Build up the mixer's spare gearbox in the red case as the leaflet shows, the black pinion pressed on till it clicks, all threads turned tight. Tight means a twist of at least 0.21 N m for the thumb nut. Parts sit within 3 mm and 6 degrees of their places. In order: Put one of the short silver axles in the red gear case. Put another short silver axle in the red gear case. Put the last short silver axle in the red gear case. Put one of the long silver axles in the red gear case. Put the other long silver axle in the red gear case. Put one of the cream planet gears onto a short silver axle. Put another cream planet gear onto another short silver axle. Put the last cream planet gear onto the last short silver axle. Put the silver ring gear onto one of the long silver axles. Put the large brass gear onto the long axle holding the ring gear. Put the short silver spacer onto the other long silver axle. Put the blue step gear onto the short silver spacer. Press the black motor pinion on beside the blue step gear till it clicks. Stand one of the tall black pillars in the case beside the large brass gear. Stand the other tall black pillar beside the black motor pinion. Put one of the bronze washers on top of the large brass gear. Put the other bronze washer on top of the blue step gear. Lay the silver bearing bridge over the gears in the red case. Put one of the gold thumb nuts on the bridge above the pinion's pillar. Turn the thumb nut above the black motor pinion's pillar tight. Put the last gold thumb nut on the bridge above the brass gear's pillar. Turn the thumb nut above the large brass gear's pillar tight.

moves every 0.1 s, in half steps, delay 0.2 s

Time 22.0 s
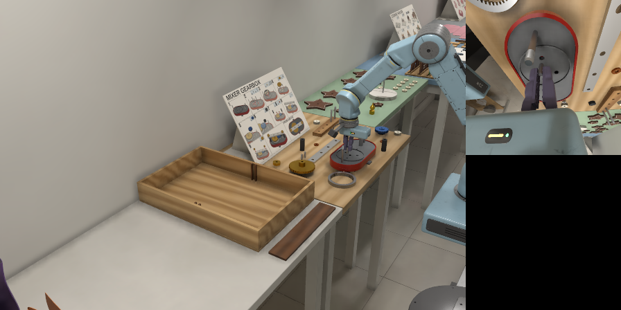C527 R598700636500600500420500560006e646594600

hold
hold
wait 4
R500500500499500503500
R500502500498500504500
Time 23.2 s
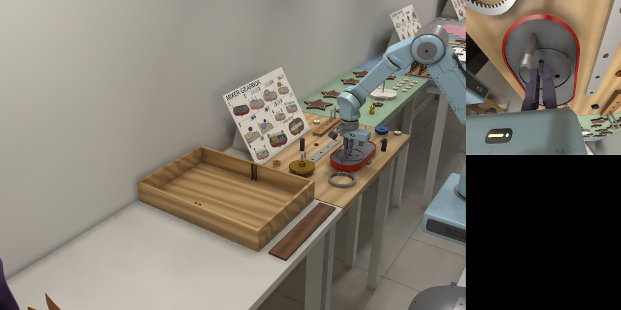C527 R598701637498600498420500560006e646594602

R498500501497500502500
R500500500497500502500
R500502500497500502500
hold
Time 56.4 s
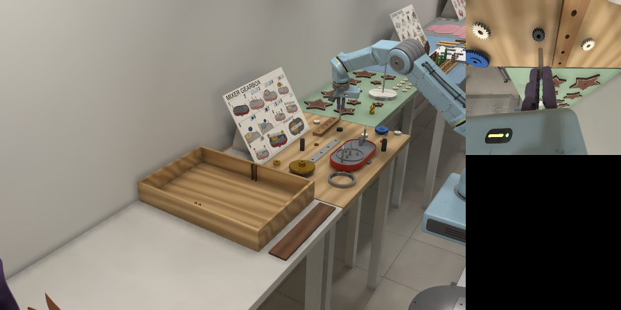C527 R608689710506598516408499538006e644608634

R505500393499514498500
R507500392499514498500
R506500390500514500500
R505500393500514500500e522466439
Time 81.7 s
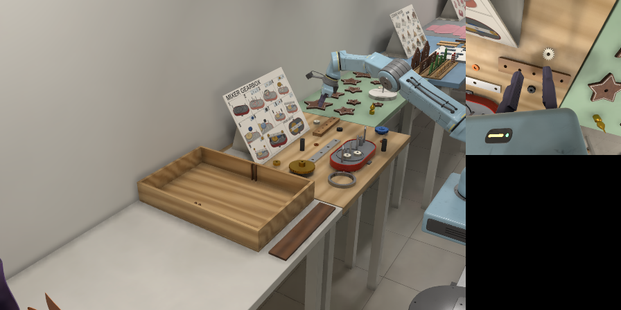C527 R588693737463593505515500599034e644643663

R496552505
R498528501502500503500
R497510499501500502500
hold
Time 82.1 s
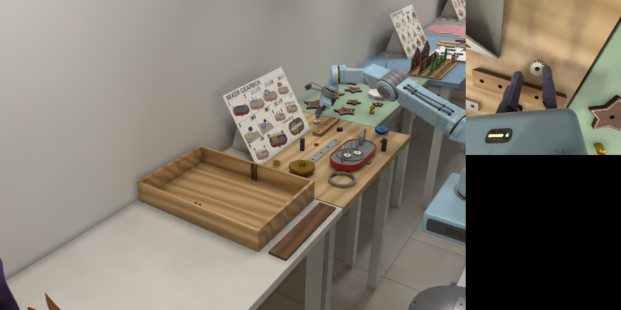C527 R587707740457590505512500599034e644648665

R500500500
hold
hold
R502512499
R502522499
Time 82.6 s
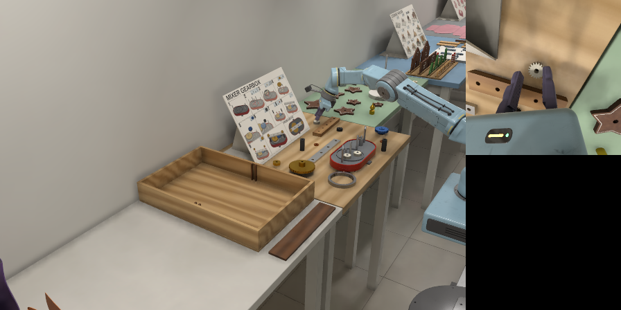C527 R587707740457590505512500599034e644648665

R502524499
R502520499
R500512500
hold
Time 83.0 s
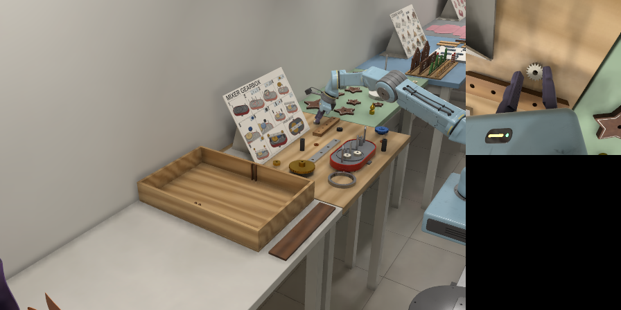C527 R588712740457590505512500599034e644649665

hold
R502500499500500500480
hold
hold
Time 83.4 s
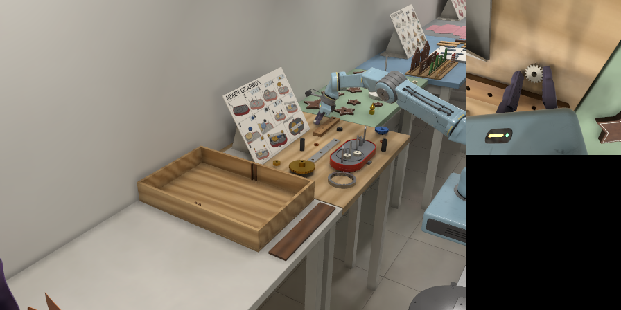C527 R587713740457590505512500599033e644649665

hold
hold
hold
hold
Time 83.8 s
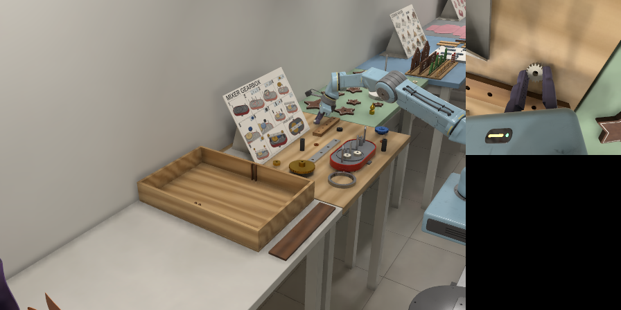C527 R588713740457590505512500599024e644649665

hold
R500484496500490500500
R499464487500478500500
R502448464500466500500
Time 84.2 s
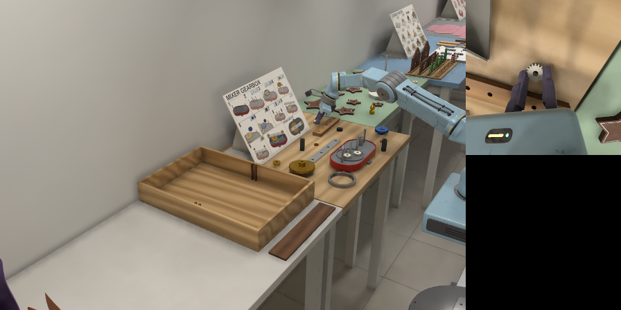C527 R587711739457590504509500600023e644649665

R505444437500454500500
R508452414498446501500
R510466397498442501500
R509478388499442498500
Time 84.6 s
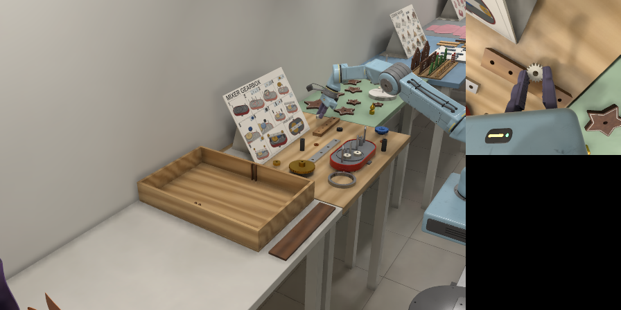C527 R589700727457590491477499597023e646636661

R508486387499442498500
R512494389497440499500
R513498386497440499500
R511498387499442498500
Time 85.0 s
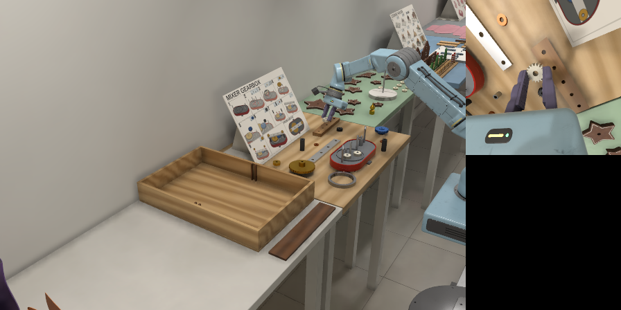C527 R591697703465590473438499578023e648621652

R512500389499440498500
R513500391499440498500
R513500391500442500500
R513500391500442500500
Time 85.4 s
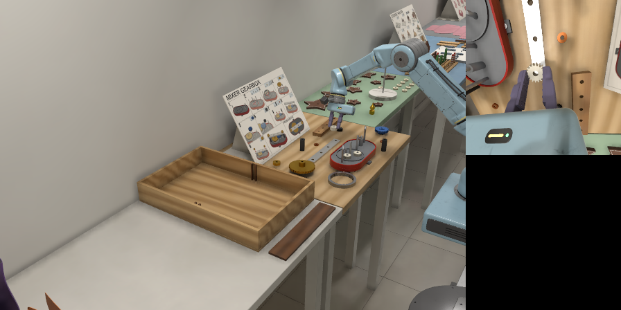C527 R594697679481590460410500543023e648612643

R514502392499442498500
R512502401499446498500
R512504412499452498500
R509510439499464498500
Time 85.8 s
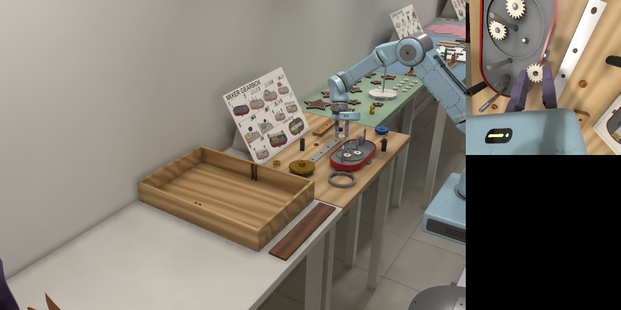C527 R596697656498590456400499502023e648605634

R504514467500478500500
R502512487500490500500
hold
hold
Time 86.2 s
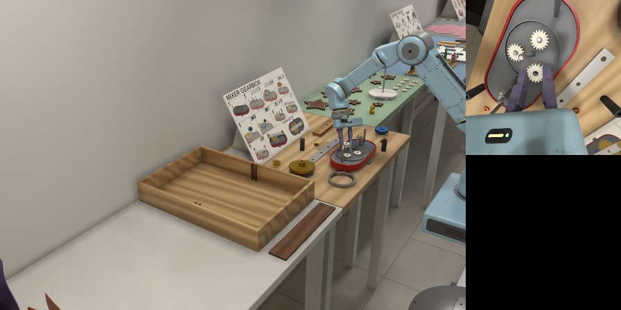C527 R598699647507590457401500484023e647604631

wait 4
R500502500
R500506500500498500500
R500510500
R500510500
R500510500
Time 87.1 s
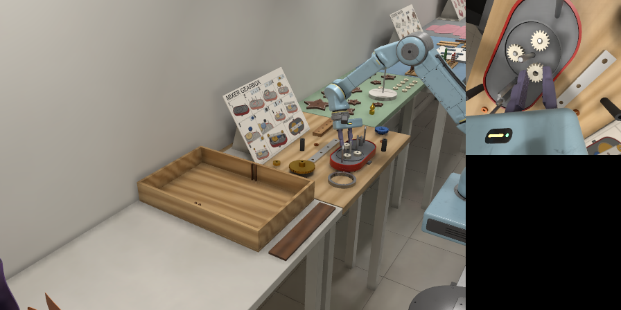C527 R598700647508590457402500483023e646605631

R500510500
R498512501
R498512501
R497510499
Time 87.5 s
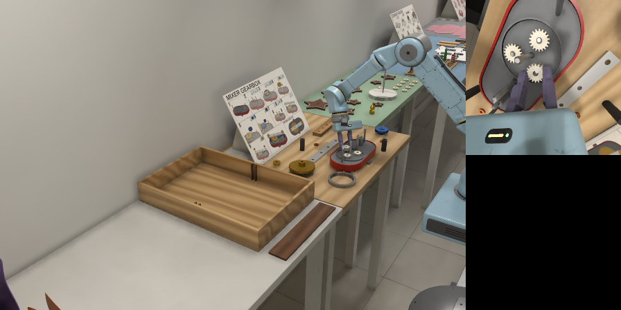C527 R598703647508590457402500482023e645606632

R499510498
R500508500
hold
R500500500
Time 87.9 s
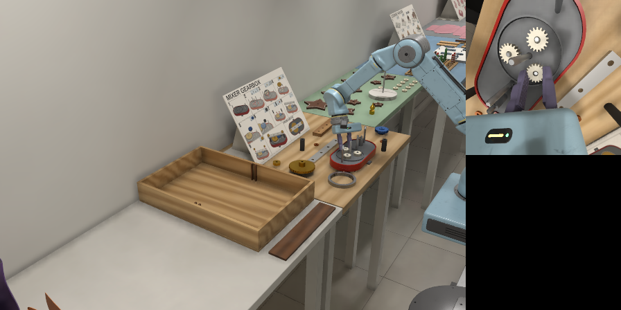C527 R597705647508590457402500483023e645607632

hold
hold
R500500500500500500510
R500500500500500500506
hold
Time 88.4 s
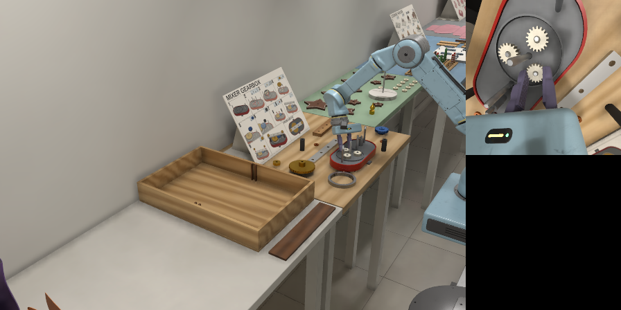C527 R597705647508590457402500483023e645607632

hold
hold
hold
R497500499
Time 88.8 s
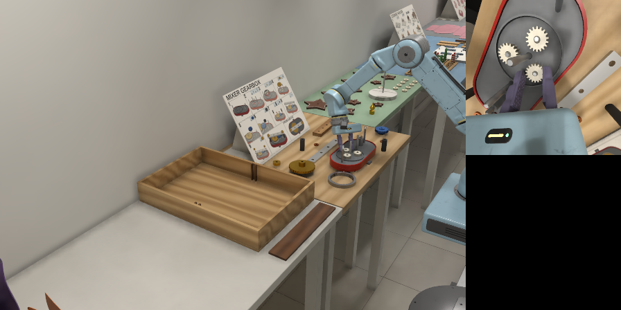C527 R597705647508590457402500483030e645607632

R496496500
R497484499
R499468498503500501486
R498444497507504500500
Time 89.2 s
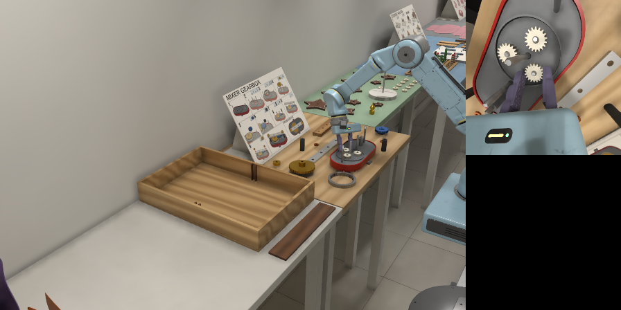C527 R597704647508590457402500483030e645607632

R494428494512508500500
R487426478514508501500
R479440459515508503500
R467464438515510503500
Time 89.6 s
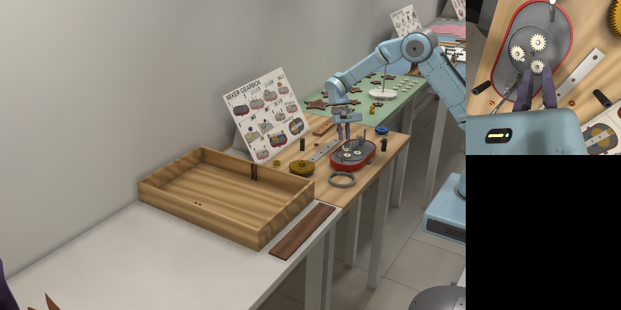C527 R595690645505593464401500487016e650598624

R459488422515512503500
R454502413516512500500
R453502412519512501500
R454506413519510501500
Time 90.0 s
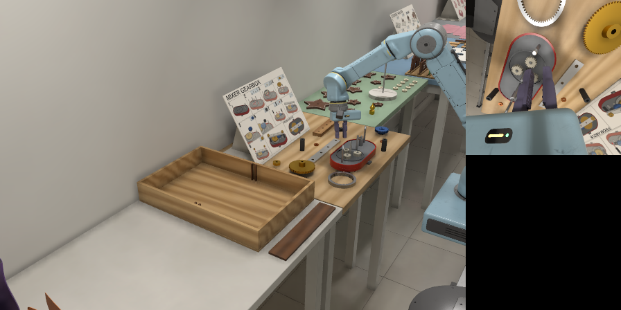C527 R587685629501597475400500495016e649594611

R456514417518510499500
R466542437516512500500
R474570455516512500500
R484582472516510500500
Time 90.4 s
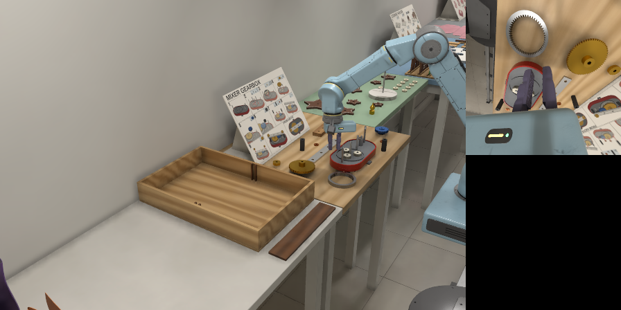C527 R578690611500599488400500504016e644595598

R493580488515508498500
R498558497511506498500
R500538500507504500500
R502518499503502501500
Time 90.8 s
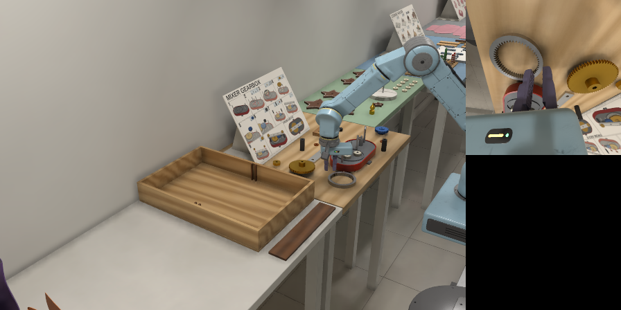C527 R576706607501600499401501511016e635601592

hold
hold
hold
hold
R501510502
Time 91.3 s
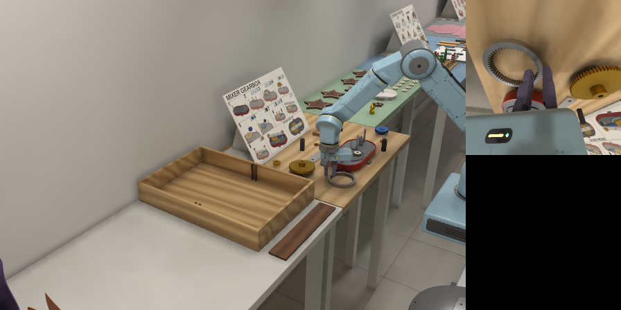C527 R576708607500600500401500512016e634602592

R501520502500502500500
R500524500
R502518499
R502510499
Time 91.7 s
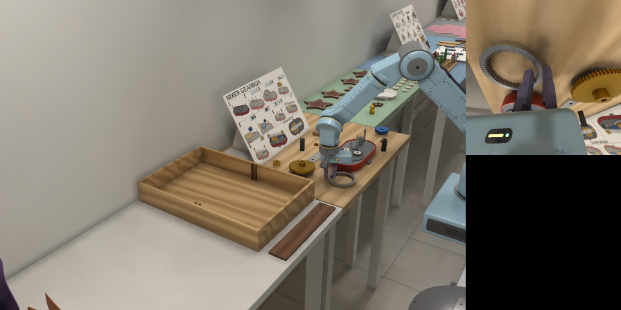C527 R576712607500600500401500512016e632604592

hold
hold
R500500500500500500484
hold
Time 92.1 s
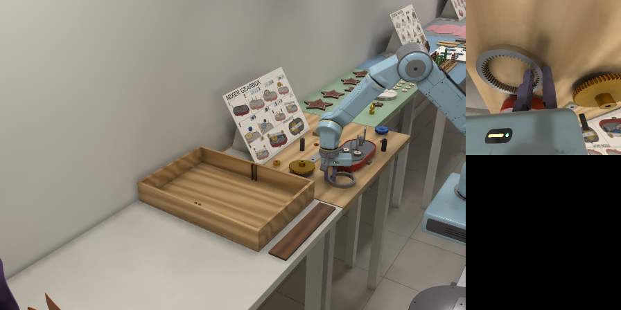C527 R576713607500600500401500512016e632604592

hold
hold
hold
hold
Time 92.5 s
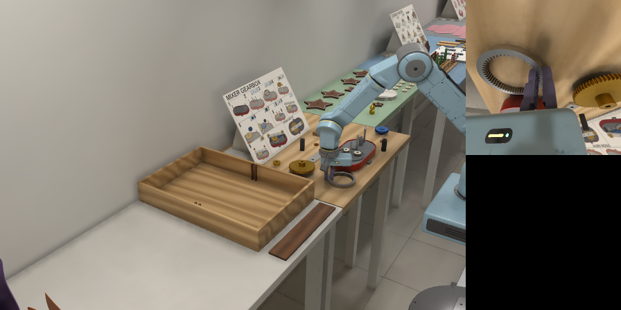C527 R576713607500600500401500512008e632604592

hold
hold
R500480500
R501458502
R503430505500502500500
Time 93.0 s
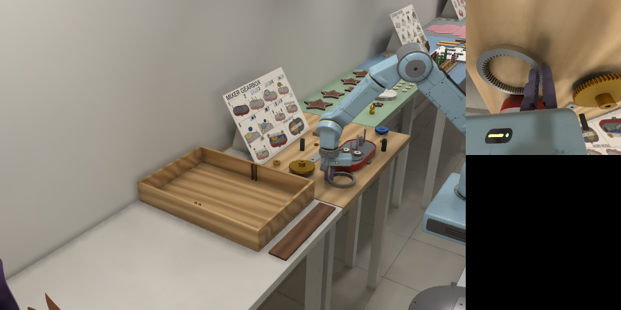C527 R576713607500600500401500512007e633603592

R504408511
R510398524500502500500
R516400539500502500500
R526420561500504500500
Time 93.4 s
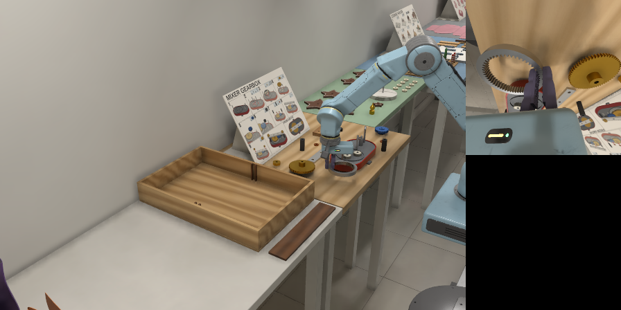C527 R577696609500600500401500513007e642595592

R533442580
R538470593500502500500
R540498597499502498500
R540526592499504498500
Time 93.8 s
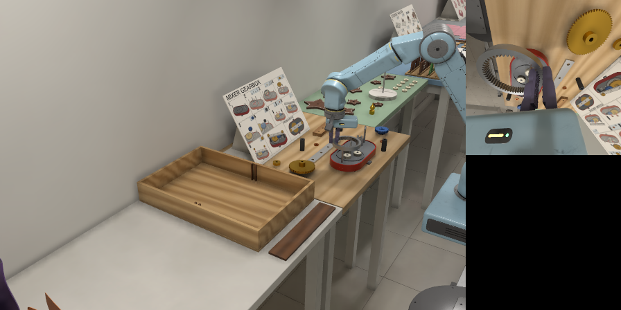C527 R583680624499600500401499515007e650590598

R535548579
R521566548
R509578520500502500500
R502564503
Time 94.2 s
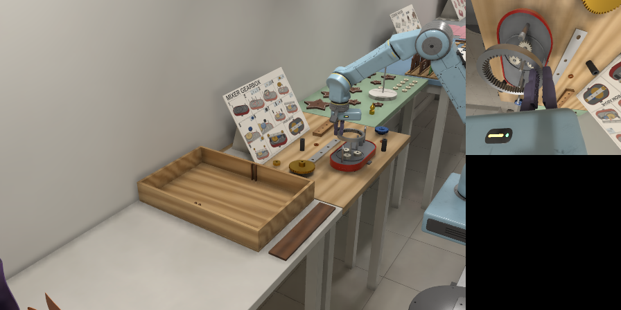C527 R591688643500600500401500517007e648593606

R502542499
R501518497
R499504498
hold
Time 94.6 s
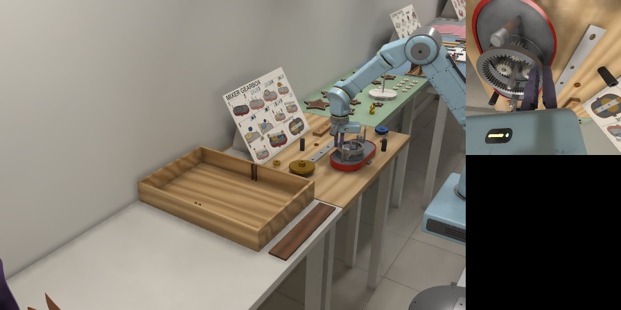C527 R591700644499600500402499518007e644597609

hold
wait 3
R500500500501500497500
R502504499
R502508499501500497500
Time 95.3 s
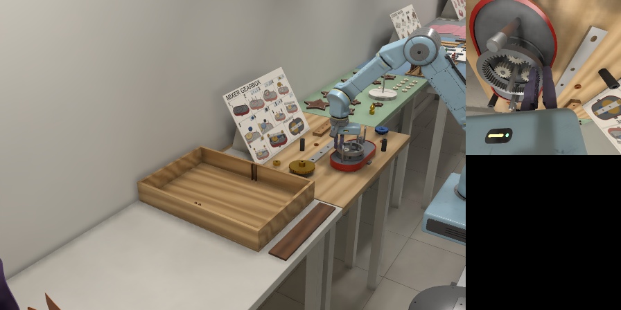C527 R591700644500600500402500518007e643597609

R500510500
R500510500
R500508500
R502506499
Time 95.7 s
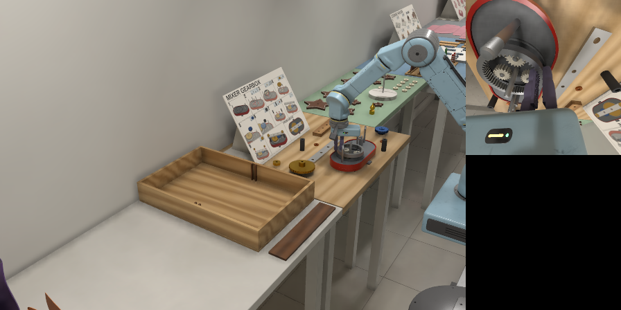C527 R591703644501600500402501518007e642598609

R502508499
R500508500
R500508500
R500506500
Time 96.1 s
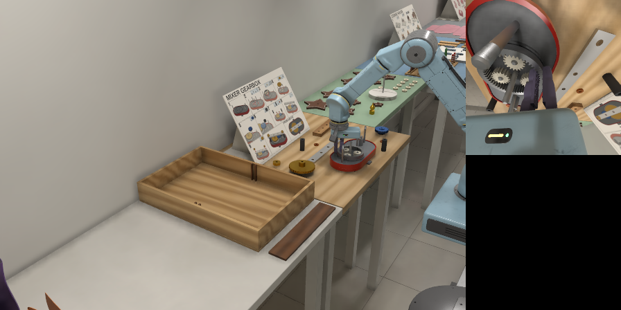C527 R591705644501600500402501518007e641599609

R498502501
hold
hold
R500500500500498500510
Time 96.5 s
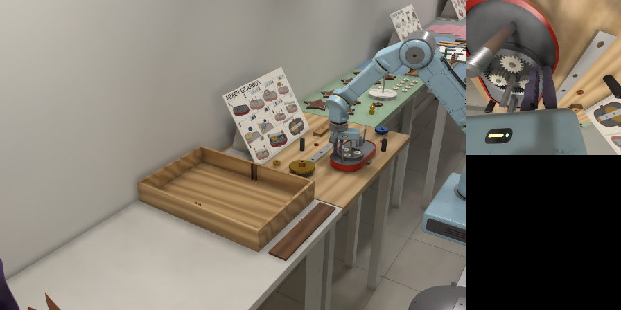C527 R591706644501600500402501518007e641600609

R500500500500498500507
R500500500500500500500
hold
hold
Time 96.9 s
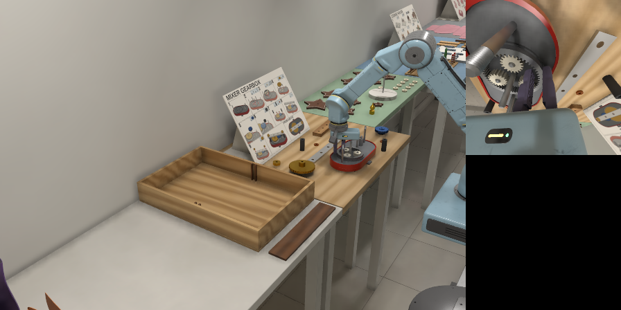C527 R591706644501600500402500518014e641600609

hold
R498500501
R497498499
R497484499
R495470499500502500517
R480466493500508500500
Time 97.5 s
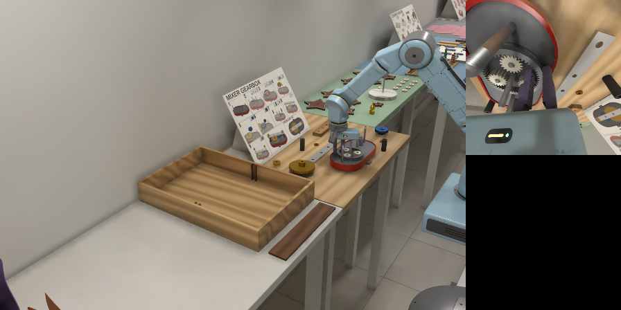C527 R590704644501600500402501518014e641599609

R458470483500518500500
R432482470500526500500
R413494462500530500500
R402500460500532500500
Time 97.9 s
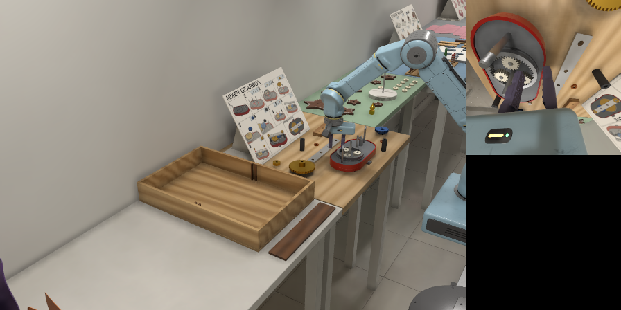C527 R582698640501600500404501530031e639600605

R404502459501530502500
R408502461501530502500
R420504466500526500500
R446510478501518502500
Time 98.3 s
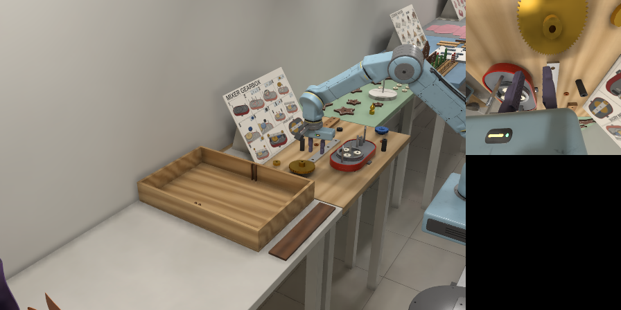C527 R561698631501600500414501551031e626611599

R470516488501512502500
R490512494
R497504499498502501500
hold
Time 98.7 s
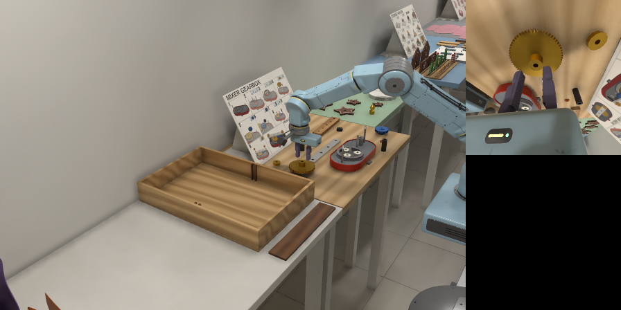C527 R553700627501600500420500560031e621617597

hold
hold
R501508502
R501518502
R500526500
